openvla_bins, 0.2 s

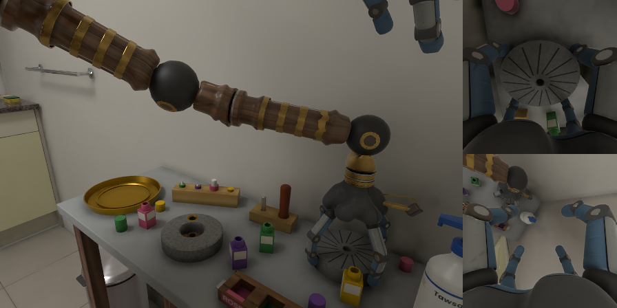R 262 -177 342, 42 73 54, 69 13 -71, 120, tips 0 -70 179, 70 0 179, 0 70 179, -70 0 179. L 268 227 657, -1 94 35, 28 33 -90, 152, tips 0 87 180, 87 1 179, 0 -85 179, -85 1 179. Camera 469, 1 -94 -34

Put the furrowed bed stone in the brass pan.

129 128 128 128 128 128 156 128 128 128 128 128 128 128 128 128 128 128 128 128 104 120 128 133 129 179 128 128 128 128 128 128 128 128 128 128 128 128
